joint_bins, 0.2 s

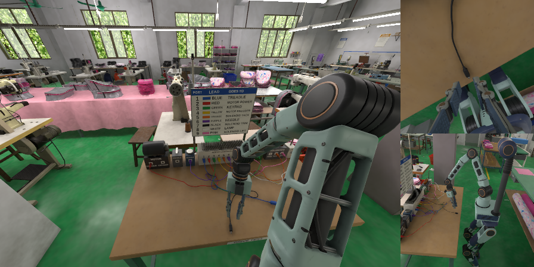R joints 43 29 34 126 -16 50 -159, 312 -57 98, -32 11 -94, -32 -95 -1, 30. Torso joints 365. Base. Head -6 32. Camera 9 126 722, 84 -9 -53, -10 -99 0

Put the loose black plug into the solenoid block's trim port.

123 126 132 137 121 123 123 55 128 128 128 128 128 128
